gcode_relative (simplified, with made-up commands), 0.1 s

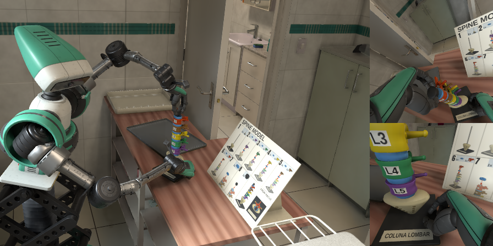R 565 147 25, -25 53 -81, 89 46 2, 2, tips 21 34 123, 17 59 122, 6 44 73, -10 41 65, -21 39 58. L 538 193 311, -1 0 -100, -59 -81 0, 24, tips 15 -28 123, 23 -67 125, 6 -68 124, -10 -40 62, -21 -39 56. Base. Camera 495 -1348 958, 5 91 -41, 100 -2 7

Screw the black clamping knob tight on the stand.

T1 G91 G1 X0.0 Y0.0 Z0.0 A0.0 B0.0 C0.0 S12.3
T2 G91 G1 X0.0 Y0.0 Z0.0 A0.2 B0.2 C-10.9 S9.3
T2 M100 (little) -0.5 1.0 -0.5
